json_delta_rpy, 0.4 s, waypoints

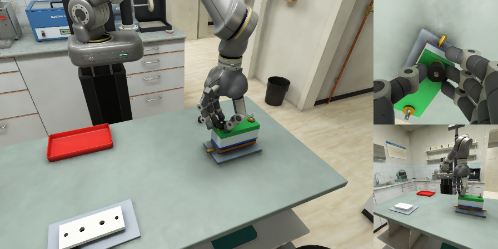R 630 302 132, 0 0 -100, -88 -47 0, 24, tips 0 -24 176, 30 21 178, 0 24 178, -30 20 178. Base. Camera 1121 -7 545, -74 30 -60, 36 93 2

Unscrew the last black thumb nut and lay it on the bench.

{"arm": {"position": {"x": -0.5, "y": 0.4, "z": -0.4}, "rotation": {"roll": 0.0, "pitch": 0.0, "yaw": 17.3}, "grip": 0.03, "thumb": {"thumb_x": 0.0, "thumb_y": 21.9, "thumb_z": -9.6}, "index": {"index_x": 0.0, "index_y": -10.3, "index_z": -3.8}, "middle": {"middle_x": 0.0, "middle_y": -15.6, "middle_z": -5.1}, "ring": {"ring_x": 0.0, "ring_y": -10.4, "ring_z": -3.8}}, "base": {"forward": -0.1, "left": 0.0, "turn_left": 0.0}}
